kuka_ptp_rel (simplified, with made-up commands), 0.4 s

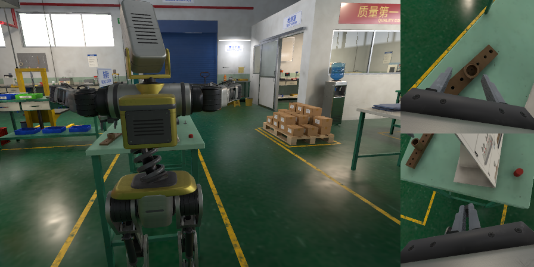R joints 90 36 -87 131 -118 80 70, 397 -43 153, 47 24 -85, 45 -89 0, 8. L joints 94 43 -107 80 -117 63 73, 623 320 88, 49 25 -83, 45 -90 0, 68. Torso joints 413. Base. Camera -839 -70 424, 96 -12 -26, -13 -99 -2

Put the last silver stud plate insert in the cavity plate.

R: PTP_REL {A1 -0.09, A2 0.01, A3 -0.08, A4 0.01, A5 -0.14, A6 -0.05, A7 0.02}
R: GRIP(0.0)
L: PTP_REL {A1 -3.13, A2 -6.44, A3 0.49, A4 -10.65, A5 0.77, A6 -0.80, A7 0.60}
